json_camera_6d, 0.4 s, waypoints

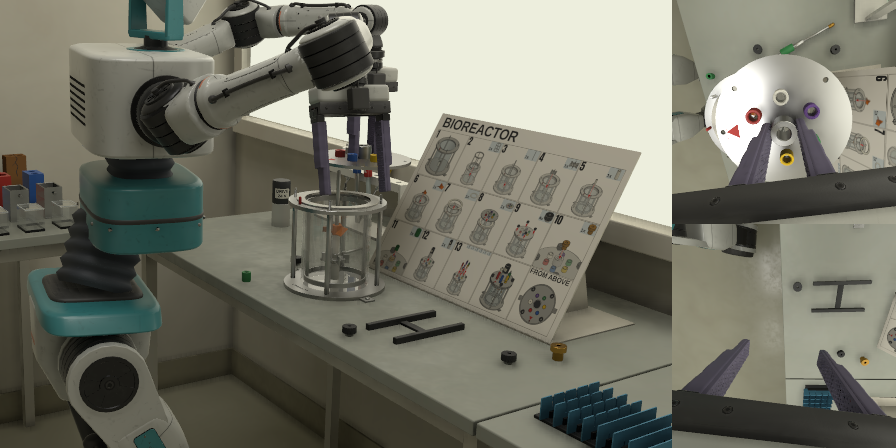R 32 -63 1615, 7 100 1, 91 -6 42, 98. L 55 -153 1989, -4 97 24, 82 -11 56, 36. Base. Camera 607, 4 -97 -24
{"right": {"position": [0.032, -0.063, 1.615], "rotation": [-0.415, 0.022, 0.910, 0.907, -0.065, 0.415], "gripper": 0.098}, "left": {"position": [0.055, -0.153, 1.989], "rotation": [-0.573, -0.219, 0.790, 0.819, -0.106, 0.564], "gripper": 0.036}, "base": [0.000, 0.000, 0.000]}

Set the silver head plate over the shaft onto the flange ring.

{"right": {"position": [0.031, -0.063, 1.614], "rotation": [-0.415, 0.022, 0.910, 0.907, -0.066, 0.415], "gripper": 0.098}, "left": {"position": [0.009, -0.144, 1.947], "rotation": [-0.615, -0.205, 0.761, 0.788, -0.117, 0.605], "gripper": 0.026}, "base": [0.000, 0.000, 0.000]}
